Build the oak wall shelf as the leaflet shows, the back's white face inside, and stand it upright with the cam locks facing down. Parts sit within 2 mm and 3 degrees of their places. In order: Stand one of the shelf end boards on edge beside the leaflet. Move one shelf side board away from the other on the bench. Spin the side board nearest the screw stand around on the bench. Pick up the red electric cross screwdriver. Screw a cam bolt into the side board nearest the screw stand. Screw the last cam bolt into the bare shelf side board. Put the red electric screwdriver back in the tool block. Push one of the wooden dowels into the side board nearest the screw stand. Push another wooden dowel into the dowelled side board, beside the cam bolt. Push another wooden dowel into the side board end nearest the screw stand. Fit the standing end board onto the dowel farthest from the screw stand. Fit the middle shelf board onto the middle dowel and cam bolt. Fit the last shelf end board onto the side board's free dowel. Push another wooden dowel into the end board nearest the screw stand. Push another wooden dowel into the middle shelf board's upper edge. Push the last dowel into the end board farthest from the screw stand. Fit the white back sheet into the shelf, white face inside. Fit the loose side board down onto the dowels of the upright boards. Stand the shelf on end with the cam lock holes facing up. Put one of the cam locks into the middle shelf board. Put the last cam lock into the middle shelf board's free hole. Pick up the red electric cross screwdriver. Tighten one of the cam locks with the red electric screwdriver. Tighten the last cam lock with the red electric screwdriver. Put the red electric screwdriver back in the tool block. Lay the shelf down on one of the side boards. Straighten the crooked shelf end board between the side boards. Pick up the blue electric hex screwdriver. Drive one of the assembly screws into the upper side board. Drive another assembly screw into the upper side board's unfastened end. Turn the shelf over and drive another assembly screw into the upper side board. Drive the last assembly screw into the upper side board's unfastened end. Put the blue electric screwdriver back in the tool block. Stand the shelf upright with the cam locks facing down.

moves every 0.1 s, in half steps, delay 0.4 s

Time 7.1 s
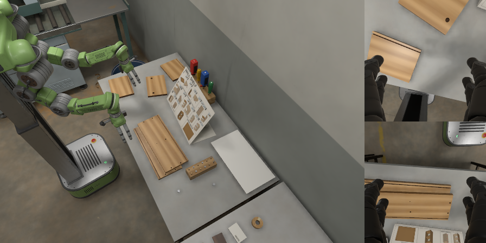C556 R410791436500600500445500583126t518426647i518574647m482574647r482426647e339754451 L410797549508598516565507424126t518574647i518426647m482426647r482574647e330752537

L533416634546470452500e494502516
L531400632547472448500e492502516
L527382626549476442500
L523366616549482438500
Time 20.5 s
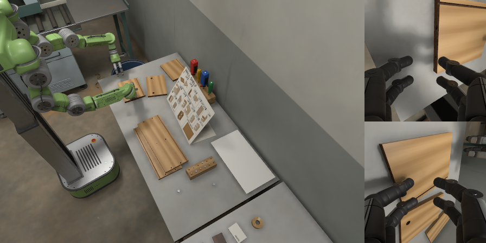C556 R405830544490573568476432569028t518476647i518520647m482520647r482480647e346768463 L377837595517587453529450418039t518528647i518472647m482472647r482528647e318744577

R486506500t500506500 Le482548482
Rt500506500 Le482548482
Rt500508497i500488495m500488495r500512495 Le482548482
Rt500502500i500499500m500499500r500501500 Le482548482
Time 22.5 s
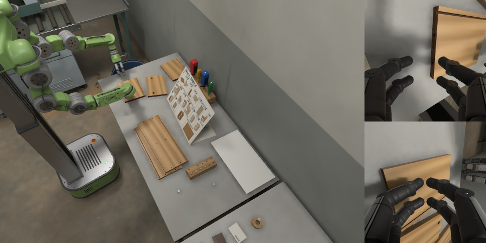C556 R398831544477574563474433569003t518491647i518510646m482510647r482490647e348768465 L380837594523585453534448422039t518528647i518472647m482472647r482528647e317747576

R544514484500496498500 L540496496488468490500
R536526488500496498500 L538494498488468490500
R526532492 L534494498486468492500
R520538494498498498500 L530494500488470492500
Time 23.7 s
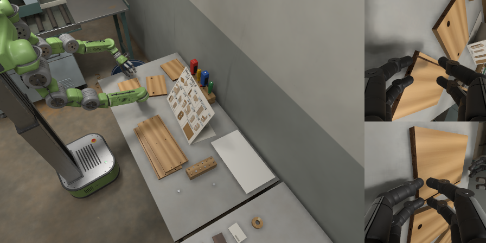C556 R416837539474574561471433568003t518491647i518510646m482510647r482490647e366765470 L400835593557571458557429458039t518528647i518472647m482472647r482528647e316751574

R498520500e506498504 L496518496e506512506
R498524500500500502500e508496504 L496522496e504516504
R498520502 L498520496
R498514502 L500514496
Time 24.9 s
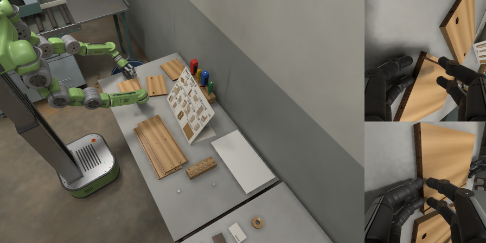C556 R415843541473574561471433569003t518491647i518510646m482510647r482490647e368765471 L400842591556571458557429457039t518528647i518472647m482472647r482528647e317754574

R492504508r500501500 L502502486m500504500
R492504508t500500499 L502500486498500500500m500507500
Rr500502500 L502496486500502502500m500509500
R494504506 L502488484502502502500m500511499
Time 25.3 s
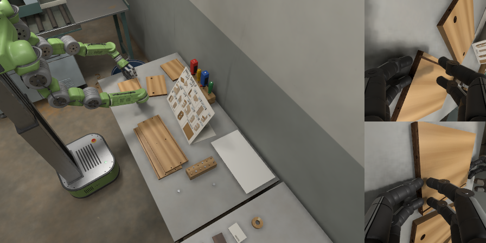C556 R415843542474575561471433569003t518490647i518510646m482510647r482489646e368765472 L401841590556571458557430457039t518528647i518472647m482468647r482528647e317754573

R494504502i500499499m500498499 L504478484504504504500m500514498
R494502500t500505498i500492497m500491496r500508497 L504464482506506506500m500518497
R494500500 L506454480508506508500m500520497
R496500498 L508450476510506510500m500522496
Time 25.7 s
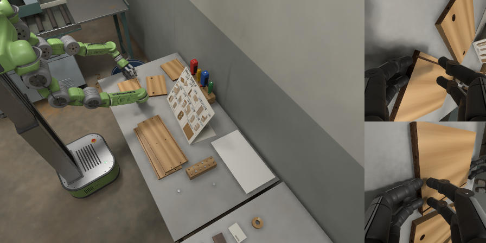C556 R415843542474575561471434569004t518490646i518510646m482510647r482489646e368765472 L401840589555573459557432454039t518528647i518472647m482463648r482528647e317754572

R498500498m500497499 L512446472510508510500m500524496
R498500498 L514446466510510510500m500525495
R498500500 L516446462512510512500m500525495
R498502500 L518448456512510512500m500524495
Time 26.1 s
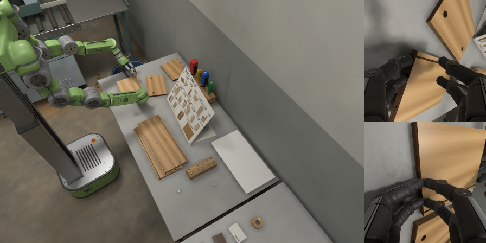C556 R415844541474575561471434569000t518491645i518505645m482504644r482490646e368765472 L402833587548579462558438447039t518528647i518472647m482462648r482528647e316751568

R498502498 L518452452512510512500m500524494
R498504498 L519456448512512512500
R500504498 L521458444512510512500m500520495
R500504496t500505499i500497499m500497499r500509497 L523464440512510512500
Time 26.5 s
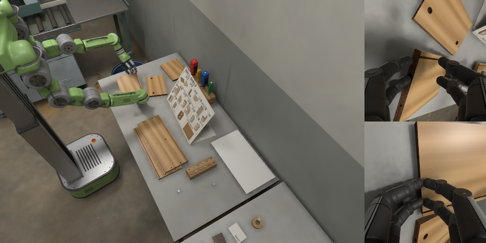C556 R416844540474575561471434569000t518491645i518504644m482503644r482490646e368765471 L404820582538587468558450436039t518528647i518472647m482468647r482528647e317745563

R500502496t500506498i500496499m500496499r500510496 L523468440514510512500m500512499
R500502496t500507497i500495498m500495498r500512495 L523474438514510512500m500506501
R500500494t500499501i500506503m500508503r500501500 L523476438514510512500m500501503
R500500494 L523480436514510512500m500496505
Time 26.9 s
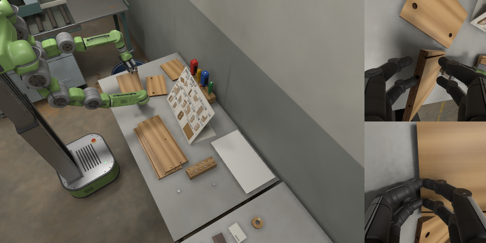C556 R416844538474575561471433569000t518491645i518503644m482502643r482490646e369765471 L408810574527593475556464426039t518528647i518472647m482481643r482528647e321738558

R502500492m500507503 L523484434514510512500m500492506
R502500492i500506502m500507503 L521490436514510512500m500490505
R502500492i500506502m500507503 L519496440514510512500m500488505
R504498486i500505502 L519502442514510512500m500488504
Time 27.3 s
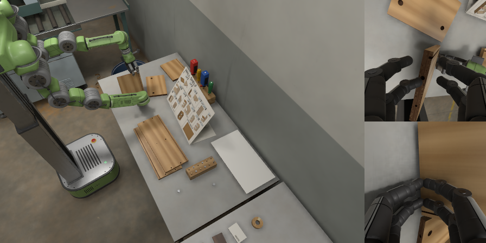C556 R417844537474574561471433569000t518491646i518504644m482503644r482490646e369765470 L413802562517597484552478418039t518528647i518472647m482488642r482528647e328732552

R508494478i500504502m500506502 L517504442512510510500m500489504
R510490472i500501501m500502501 L515506446510510508500m500492503
R512486470i500499500m500499500 L512510454510508508500m500495502
R512482470i500498499m500498499 L510512462508506506500
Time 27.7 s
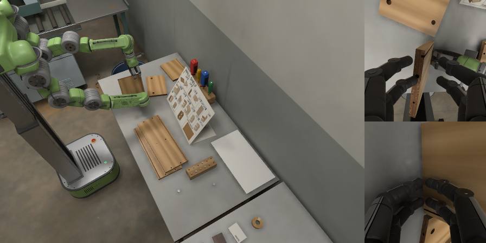C556 R418844535474574561471433569003t518490647i518509646m482508646r482490647e370765470 L418798550507600495547492412039t518528647i518472647m482478646r482528647e336727545

R510478472m500498499 L506514468506504504500m500500501
R506478480 L504512478504502502500m500502501
R504482488 L500512486502502502500m500503500
R502490496 Lm500503500
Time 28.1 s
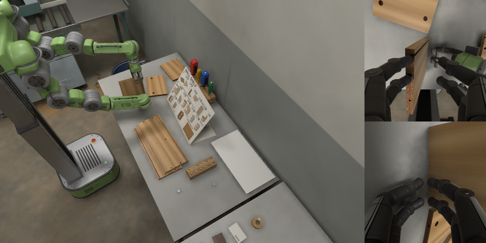C556 R420842529474574562471433568005t518490647i518511647m482511647r482490646e370765467 L422797541499600504541504409039t518528647i518472647m482468648r482528647e345723538

Lm500503500
hold
Lm500503500
Li500498500
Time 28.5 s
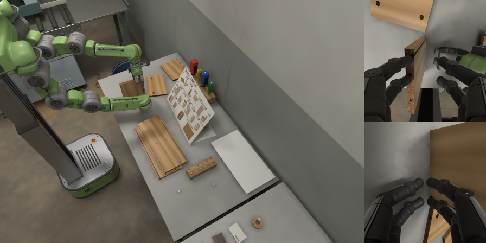C556 R422838525474574562471433568004t518490647i518510647m482510647r482490646e369764465 L423797536496600508539508408039t518528647i518473647m482469647r482528647e349721534

hold
L494510500i500497501m500502501
R496500502 Li500497501
Li500497501
Lm500500501
Li500497501
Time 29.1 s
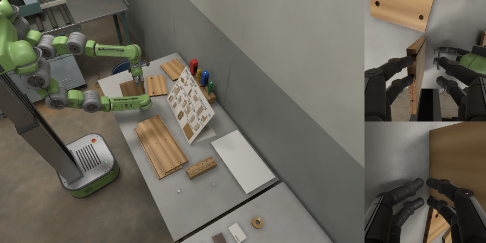C556 R422838525474574562471433568004t518490647i518510647m482510647r482490646e370764465 L423797536497600507539508408038t518528647i518473646m482473646r482528647e349721534

Lm500499501
L494504502
L494494502i500497501e494510504
L492486506496500498500m500499501e488514506
L484480510494500496500i500500499m500499500e482518510
L474482516492500496500i500501500e472524516
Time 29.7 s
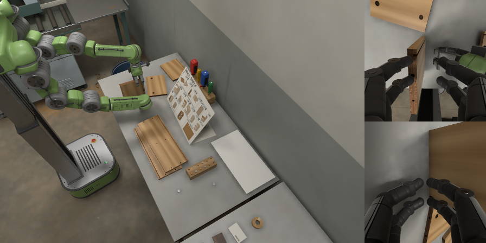C556 R422838525474574562471433568004t518490647i518510647m482510647r482490646e370764465 L423797536497600507539508408039t518528647i518472646m482473647r482528647e349721534

L466488524492500496500i500502500m500500499e466534520
L470492522492500496500i500501500e472530518
L484496512e488514510
L494498502
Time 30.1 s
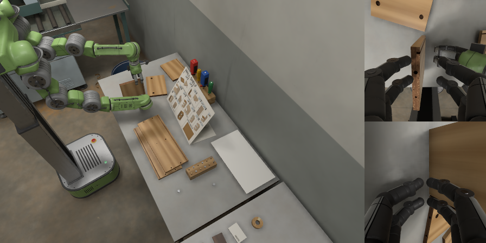C556 R422839525473574562471433568004t518490647i518510647m482510647r482490646e369764465 L422795537498600504539505408041t518528647i518471647m482472647r482528647e346724535

hold
R498498500
L498508498t500499500i500501500m500501500r500499500
Re504498502 L498526496500502502500t500489497i500515496m500514496r500485496e508522498
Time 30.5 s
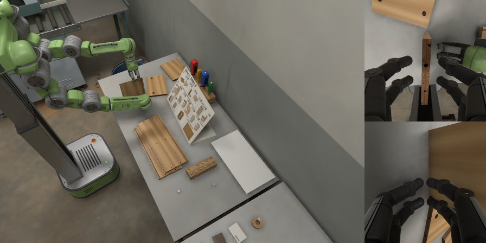C556 R422838525474574561471433569004t518490647i518510647m482510647r482490646e369764465 L417793541501600500539500408040t518528647i518472647m482472647r482528647e339730538

Re504496502 L496538496t500498500i500503500m500502500r500498500e508530498
Re504496502 L498540498t500494499i500509498m500509498r500491498e504524498
L498538498t500503502i500496502m500497502r500504502
L496538500t500502501i500497501r500503501
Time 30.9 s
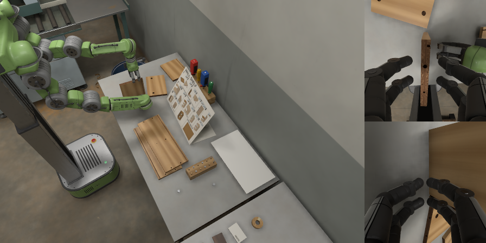C556 R422838525473574562471433568004t518490647i518510647m482510647r482490646e369764465 L418795540500600500539500408038t518527647i518473647m482473646r482527647e340730538

L496528500
L496512500
Lm500499500
hold
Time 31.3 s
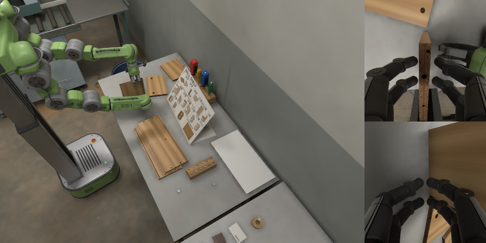C556 R422838525474574562471433569004t518490647i518510647m482510647r482490646e369764465 L418804540499600500538500408027t518522647i518479646m482479646r482521646e341735537

Lt500494500i500506500m500506500r500495500
Lt500488500i500511500m500512500r500489500
Lt500494498i500507498m500508498r500492498
Lt500482492i500525489m500525489r500474489
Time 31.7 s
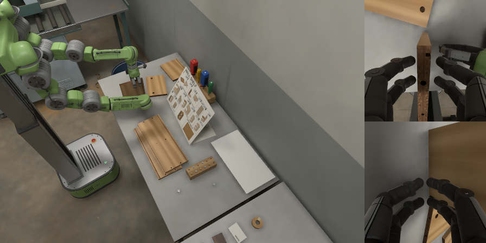C556 R422838525474574562471433569004t518490647i518510647m482510647r482490646e369764465 L418806539499600500538500408031t518524647i518476647m482476647r482524646e341737537

Lt500470483i500541474m500541474r500459474
Lt500464477i500547464m500548463r500452463
hold
Li500547464r500454464
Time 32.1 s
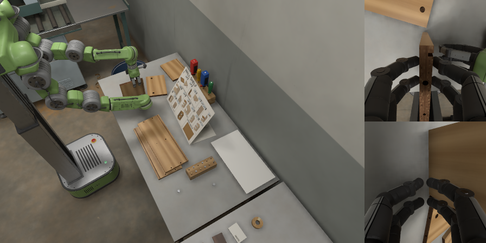C556 R422838525473574562471433569004t518490647i518510647m482510647r482490646e369764465 L418807539499600500538500408014t518515646i518485646m482485646r482515646e341737537

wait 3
L496496502
hold
L496494502
hold
hold
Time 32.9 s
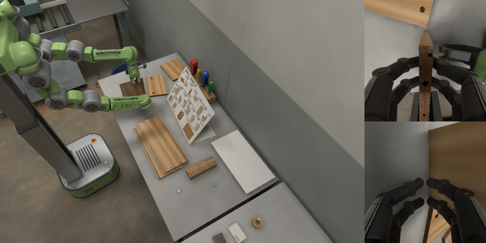C556 R422838525473574562471433569004t518490647i518510647m482510647r482490646e369764465 L418807539499600500538500408009t518512645i518487644m482487645r482512644e341737537

hold
R508470498496502494500e498482500 L496478500e502480500
R520444494494504490500 L494458500
R520440496494506490500 L490452498500504500500
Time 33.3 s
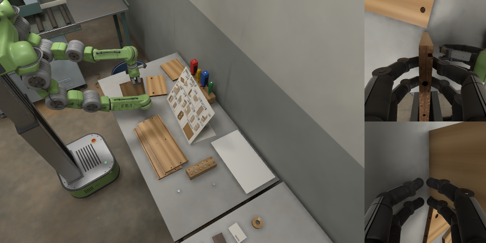C556 R422838525473574562471433569004t518490647i518510647m482510647r482490646e369764465 L418806540499600500538500408009t518512645i518487644m482487645r482512644e341737537

R514452496494506492500 L482464494500510500500
R520442496494506490500 L478468490500516500500
R524434494492506488500 L476476488502522502500
R524436494492506490500 L476482488502522502500
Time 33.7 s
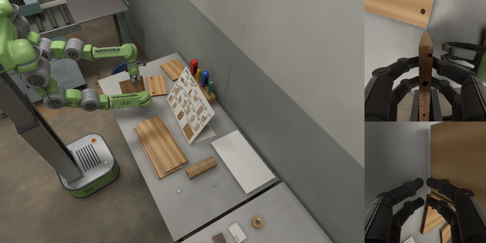C556 R425831524478577560470436571004t518490647i518510647m482510647r482490646e368761465 L417801540500600500538500407009t518512645i518487644m482487645r482512644e340734537

R520444496494504492500 L480482490500520500500
R520442496494504490500 L480484490500522502500
R522438496494506488500 L480484490500524502500
R522438494494506490500 L480486490500524502500
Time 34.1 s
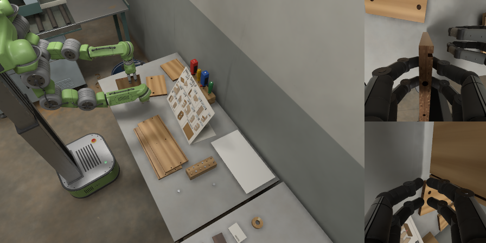C556 R430819523487582556469443576004t518490647i518510647m482510647r482490646e365759464 L413796538500600501525501403009t518512645i518487644m482487645r482512644e336734536

R522440496494506490500 L482486490500520502500
R520442496492506490500 L484488490500520502500
R520444496492506490500 L484488492500520500500
R522438494494506490500 L488492496500512500500
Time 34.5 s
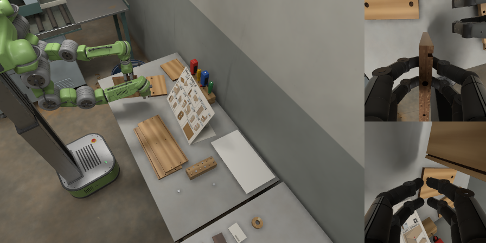C556 R436807522495585553468448579004t518490647i518510647m482510647r482490646e365755464 L410793535500600502509502400009t518512645i518487644m482487645r482512644e333734535

R522434494494506490500
R520440496492504490500
R518448498494504490500 L498496500500500502500
R522442496494506490500
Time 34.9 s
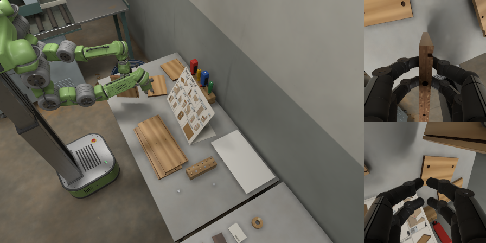C556 R441795521504587549468455583004t518490647i518510647m482510647r482490646e366751465 L407791533500600502494502400009t518512645i518487644m482487645r482512644e330735534

R524432494492506490500
R520436494492506490500
R516448496494506490500
R520442496494506490500
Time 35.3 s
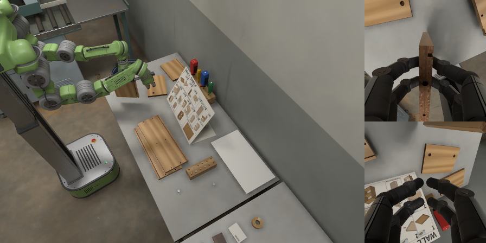C556 R447783519512589544468461587004t518490647i518510647m482510647r482490646e368746467 L407791533499600502494502400009t518512645i518487644m482487645r482512644e330735534

R524432494492506488500
R522438496492506490500
R518450496494506492500
R520444496494506490500
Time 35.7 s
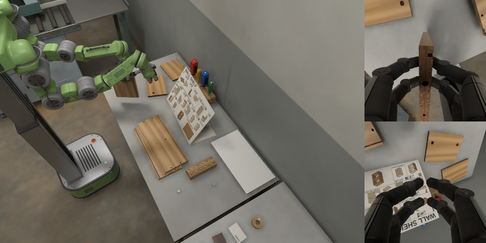C556 R452770518520590539470468590004t518490647i518510647m482510647r482490646e371741468 L407791533499600502494502400009t518512645i518487644m482487645r482512644e330735534

R524430496492506488500
R520436496492506488500
R516446496494506490500
R518444494494506490500
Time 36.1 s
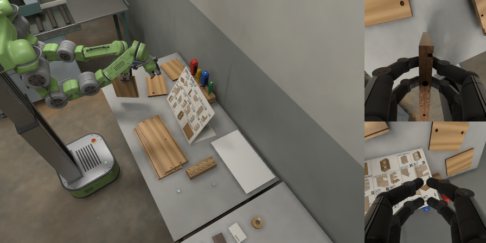C556 R458758517528590533472475593004t518490647i518510647m482510647r482490646e374735470 L407791533499600502494502400009t518512645i518487644m482487645r482512644e330735534

R524432494492506488500
R526426496492506486500
R524432496492506488500
R514456496494506492500
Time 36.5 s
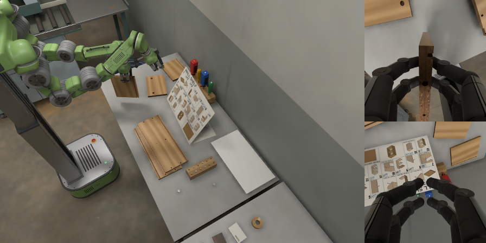C556 R463745515536589527474482595004t518490647i518510647m482510647r482490646e378728473 L407791533499600502494502400009t518512645i518487644m482487645r482512644e330735534

R502482498498502496500
hold
hold
hold
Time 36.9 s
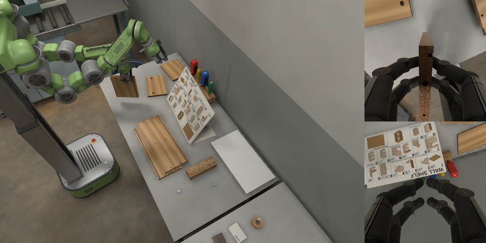C556 R469731514545587520477489597004t518490647i518510647m482510647r482490646e382720476 L407791533499600502494502400009t518512645i518487644m482487645r482512644e330735534

hold
R494498500 L496500502
hold
hold
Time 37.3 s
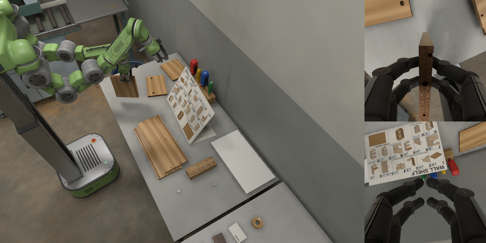C556 R470730514546587520478490597004t518490647i518510647m482510647r482490646e382719476 L407791533499600502494502400009t518512645i518487644m482487645r482512644e330735534

hold
B502497500
L496496500 B508489500
B517478501
B526468501
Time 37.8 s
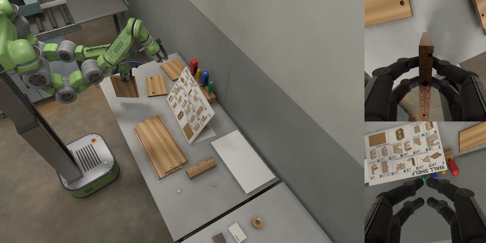C556 R470730514546587520478490597004t518490647i518510647m482510647r482490646e382719476 L407792533499600502494502400009t518512645i518487644m482487645r482512644e330735534

B532459500
B536454500
B538452501
B536454501
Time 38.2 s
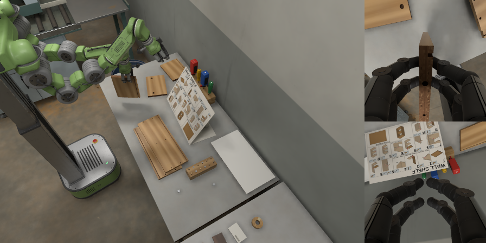C556 R473729513546586519477490597004t518490647i518510647m482510647r482490646e388719474 L410791532499600502494501400009t518512645i518487644m482487645r482512644e336735532

B531459501
B525468501
B518478500
B509489500
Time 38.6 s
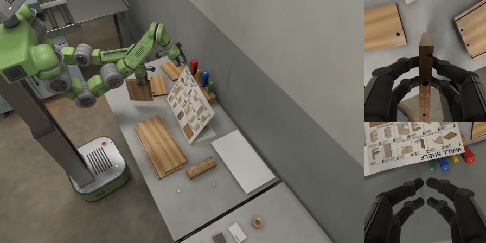C556 R499731505545587520477490597004t518490647i518510647m482510647r482490646e411719467 L436792524498600502494502400009t518512645i518487644m482487645r482512644e358735525

hold
hold
hold
hold
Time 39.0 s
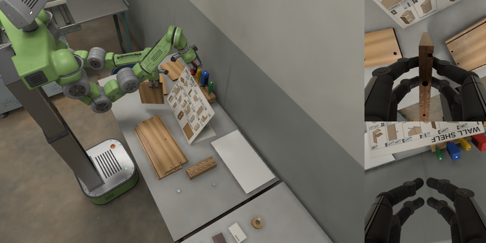C556 R516730499545587520477490597004t518490647i518510647m482510647r482490646e428719461 L453792518498600502494502400009t518512645i518487644m482487645r482512644e375735519

Li500547463
hold
hold
hold
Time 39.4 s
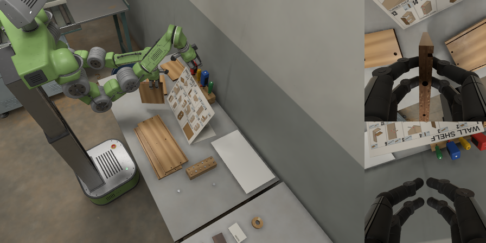C556 R515729500546587520477490597004t518490647i518510647m482510647r482490646e428719461 L452791519499600502494502400009t518512645i518487644m482487645r482512644e376735519

hold
L488482496500512500500
R496498500 L486472490500524500500
L484474486500532500500
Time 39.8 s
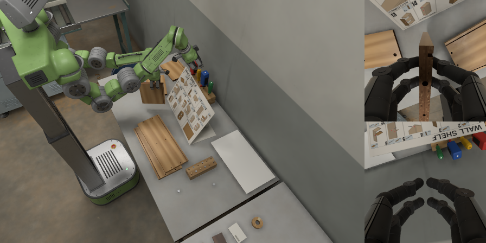C556 R517731499545587520477490597004t518490647i518510647m482510647r482490646e429719461 L454792519498600502494502400009t518512645i518487644m482487645r482512644e377735519

L484482486500536500500
L488490488500536502500
L492492492500534502500
L498498494500536502500
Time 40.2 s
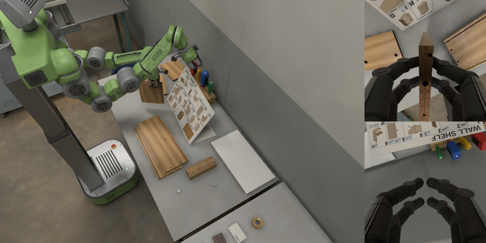C556 R516730499546587520477490597004t518490647i518510647m482510647r482490646e429719461 L452789518499600502486502401009t518512645i518487644m482487645r482512644e375734519

L504504496500536502500
L510506498498534502500
L514506500498532500500
L516510500500528500500
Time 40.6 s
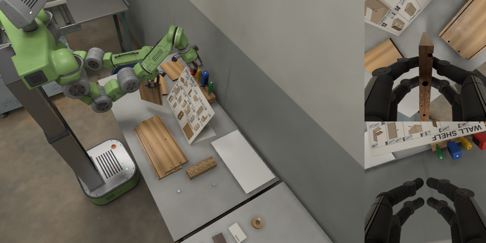C556 R516730499545587520477490597004t518490647i518510647m482510647r482490646e429719461 L450787515499600502460502408009t518512645i518487644m482487645r482512644e374735518

L518512502500526498500
L522512504498528498500
L522514504498528500500
L522516504500526500500
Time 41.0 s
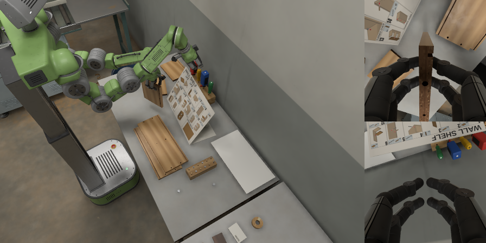C556 R516730499545587520477490597004t518490647i518510647m482510647r482490646e429719461 L453789514499600501438500421009t518512645i518487644m482487645r482512644e376736517

L522518502500524498500
L524522500498524498500
L524526500498524498500
L514516500500516498500
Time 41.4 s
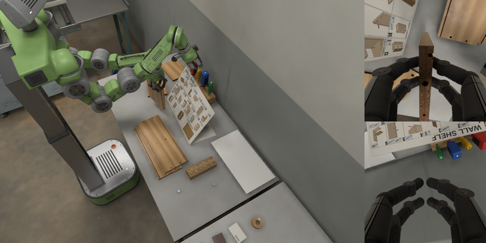C556 R516730499546587520477490597004t518490647i518510647m482510647r482490646e429719461 L458792515499600500423499436009t518512645i518487644m482487645r482512644e381736518

hold
L496496500
hold
L496498500
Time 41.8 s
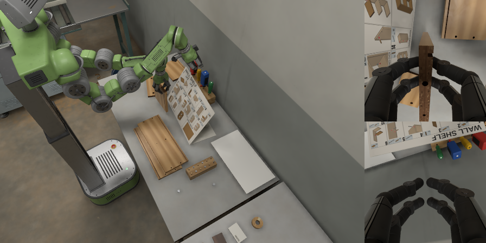C556 R516730499546587520477490597004t518490647i518510647m482510647r482490646e429719461 L464798515499600499413499451009t518512645i518487644m482487645r482512644e386737518

L498510500
L498522500502500500500
Re504498502 L498528500e506514498
L498528500502500500500
